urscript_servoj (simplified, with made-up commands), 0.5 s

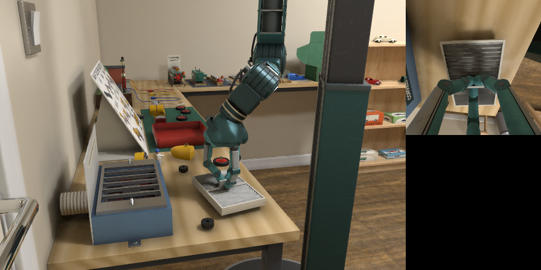R joints -90 -1 94 -39 -88 -97, 151 299 49, 0 0 -100, -99 -11 0, 2, tips 0 -7 151, 7 4 150, -12 7 152. Torso joints 809. Base. Camera 20 1047 401, 23 -92 -30, -97 -24 0
servoj([-1.5630, -0.0222, 1.6454, -0.6879, -1.5345, -1.6957])
rq_move(251)
set_thumb([0.000, -0.007, 0.151])
set_index([0.007, 0.004, 0.150])
set_middle([-0.012, 0.007, 0.152])
set_torso([0.809])
set_base([0.000, 0.000, 0.0000])

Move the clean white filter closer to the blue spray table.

servoj([-1.3020, 0.0458, 1.5427, -0.6867, -1.4796, -1.7110])
rq_move(255)
set_thumb([0.000, 0.004, 0.145])
set_index([-0.005, -0.002, 0.143])
set_middle([0.005, -0.003, 0.142])
